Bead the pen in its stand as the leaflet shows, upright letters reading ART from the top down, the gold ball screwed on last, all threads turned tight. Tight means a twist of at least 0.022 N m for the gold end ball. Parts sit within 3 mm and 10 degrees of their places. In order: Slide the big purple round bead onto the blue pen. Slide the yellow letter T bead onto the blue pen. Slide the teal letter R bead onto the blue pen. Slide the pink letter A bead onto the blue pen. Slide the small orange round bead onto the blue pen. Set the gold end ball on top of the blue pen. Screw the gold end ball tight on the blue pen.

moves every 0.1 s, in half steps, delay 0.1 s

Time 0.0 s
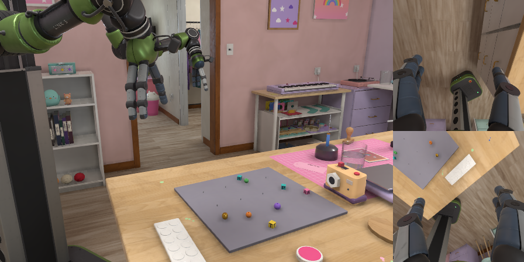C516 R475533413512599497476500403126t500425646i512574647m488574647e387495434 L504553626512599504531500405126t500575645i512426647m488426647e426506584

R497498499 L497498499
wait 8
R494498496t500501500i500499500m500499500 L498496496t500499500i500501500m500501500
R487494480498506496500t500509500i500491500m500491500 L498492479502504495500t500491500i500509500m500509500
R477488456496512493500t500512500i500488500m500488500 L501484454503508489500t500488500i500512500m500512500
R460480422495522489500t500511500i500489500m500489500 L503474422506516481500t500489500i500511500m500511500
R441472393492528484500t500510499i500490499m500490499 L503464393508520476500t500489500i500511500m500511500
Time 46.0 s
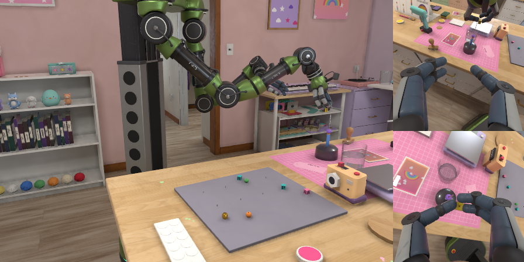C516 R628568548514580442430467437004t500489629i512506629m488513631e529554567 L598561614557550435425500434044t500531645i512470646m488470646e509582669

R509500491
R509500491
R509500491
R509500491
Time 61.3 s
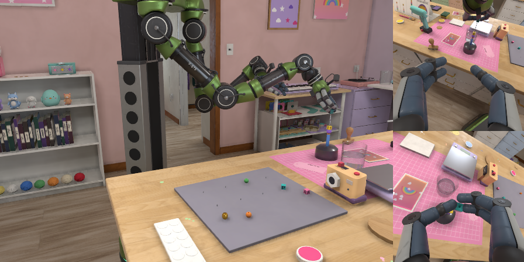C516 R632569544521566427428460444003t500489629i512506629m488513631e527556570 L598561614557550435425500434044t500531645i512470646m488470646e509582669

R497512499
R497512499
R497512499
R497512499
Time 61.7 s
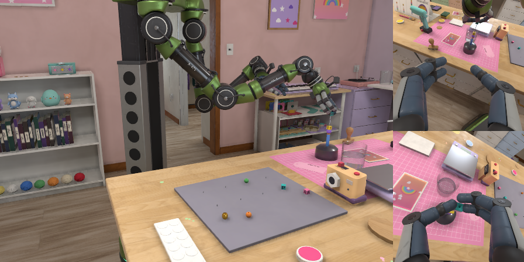C516 R632571544521566427428460444003t500489629i512506629m488513631e527556570 L598561614557550435425500434044t500531645i512470646m488470646e509582669

R497512499
R497512499
R497514499
R497514499
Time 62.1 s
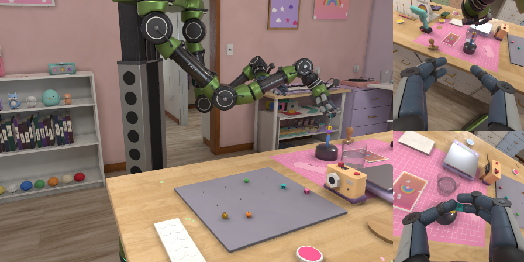C516 R632573544521566427428460444003t500489629i512506629m488513631e526557570 L598561614557550435425500434044t500531645i512470646m488470646e509582669

R498514501
R498512501
R498512501
R497512499
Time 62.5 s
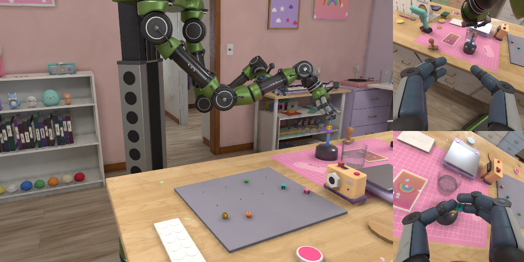C516 R632576544521566427428460444003t500489629i512506629m488513631e525557570 L598561614557550435425500434044t500531645i512470646m488470646e509582669

R497512499
R497512499
R497512499
R497512499
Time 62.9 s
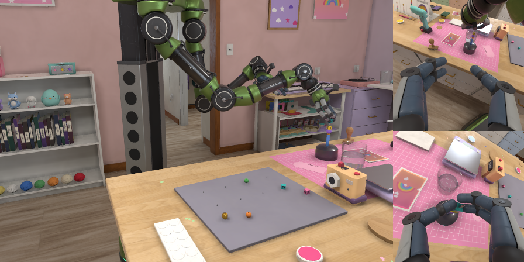C516 R632578544521566427428460444003t500489629i512506629m488513631e525558570 L598561614557550435425500434044t500531645i512470646m488470646e509582669

R497512499
R497512499
R497512499
hold
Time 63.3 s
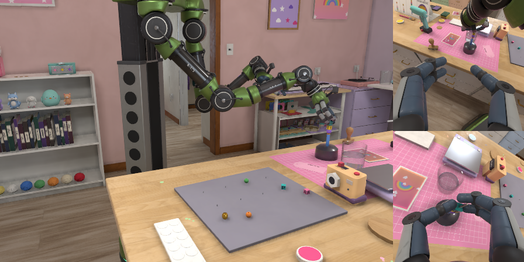C516 R632581544521566427428460444003t500489629i512506629m488513631e524558570 L598561614557550435425500434044t500531645i512470646m488470646e509582669

hold
hold
hold
Rt500502499m500497499
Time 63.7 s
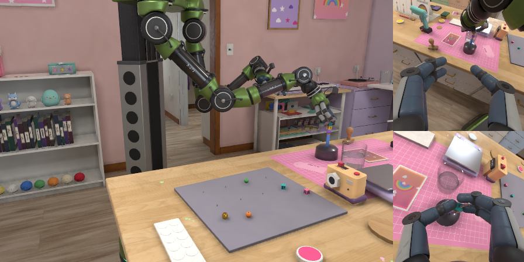C516 R632581544521566427428460444003t500489629i512506629m488513631e524559570 L598561614557550435425500434044t500531645i512470646m488470646e509582669

Rt500499500m500499500
Rt500498500i500502500m500501500
Rt500497500i500503500m500503500
Rt500496500i500505500m500504499
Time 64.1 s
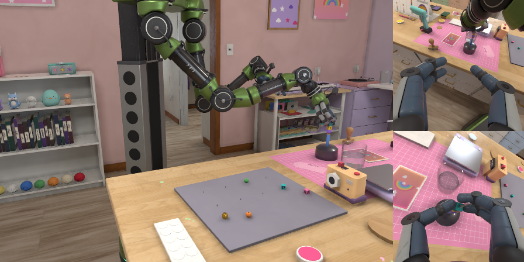C516 R632581544521566427428460444006t500487630i512507629m488514632e524559570 L598561614557550435425500434044t500531645i512470646m488470646e509582669

Rt500492500i500511501m500508499
Rm500505499
Rt500496500i500508502m500502500
Ri500504501
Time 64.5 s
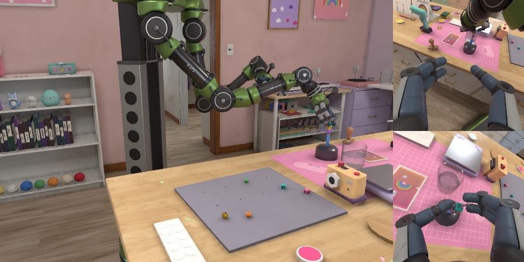C516 R632581544521566427428460444021t500480630i512516630m488520631e524559570 L598561614557550435425500434044t500531645i512470646m488470646e509582669

hold
R495490507
R489476522
R473466525502500499500
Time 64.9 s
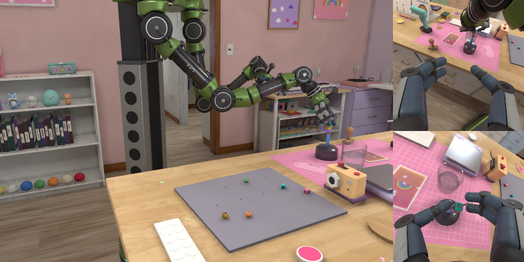C516 R632581545521566427428460444022t500480630i512519631m488519631e524559570 L598561614557550435425500434044t500531645i512470646m488470646e509582669

R448464518506500499500
R428486483512498501500
R418520437516498501500
R416550397519498502500
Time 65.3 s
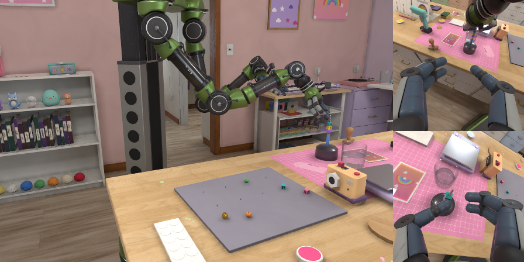C516 R624577546522568430428463441022t500480630i512519631m488519631e520562570 L598561614557550435425500434044t500531645i512470646m488470646e509582669

R417564374521498501500
R419560364518498500500
R421552359516498501500
R425540354513498500500
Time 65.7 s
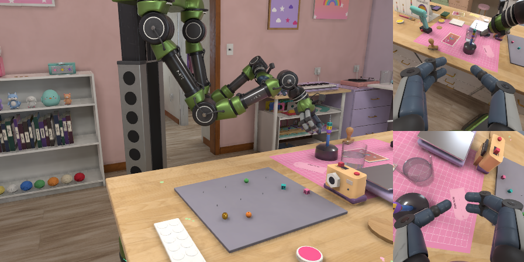C516 R610587526522576439429470436022t500480630i512519631m488519631e507571561 L598561614557550435425500434044t500531645i512470646m488470646e509582669

R429528352
R433518348506500499500
R436510346504500500500
R438514345504500500500
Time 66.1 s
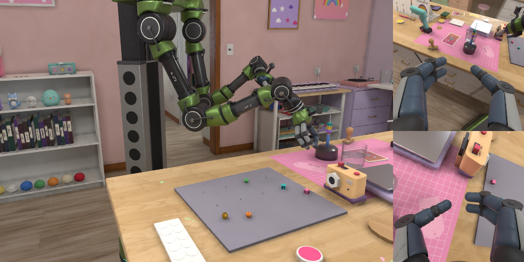C516 R599592501523579443429474434022t500480630i512519631m488519631e499574552 L598561614557550435425500434044t500531645i512470646m488470646e509582669

R441526346
R445542358503500501500
R451554374503500501500
R460554401
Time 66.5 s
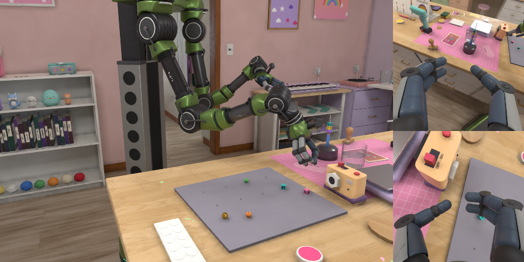C516 R589597475523581445430475433022t500480630i512519631m488519631e496573542 L598561614557550435425500434044t500531645i512470646m488470646e509582669

R471548431502500499500
R482532460
R491516482
R496506493500500500500
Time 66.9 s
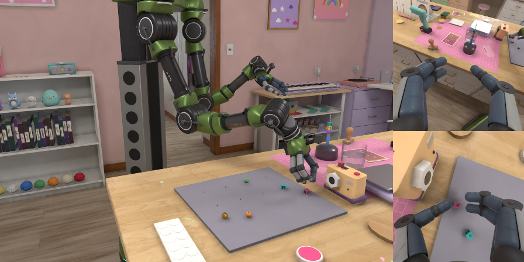C516 R585605464523581447430476433023t500480630i512519631m488519631e495572537 L598561613557550435425500434044t500531645i512470646m488470646e509582669

hold
R498498501
hold
R499500503
R499512503
R499526503
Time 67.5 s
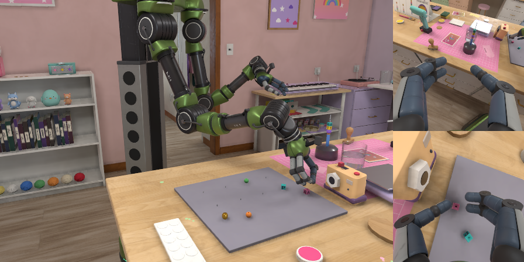C516 R585606463523581447430476433023t500480630i512519631m488519631e495572537 L598561614557550435425500434044t500531645i512470646m488470646e509582669

R497536504500498500500
R497534504
R497522504
hold
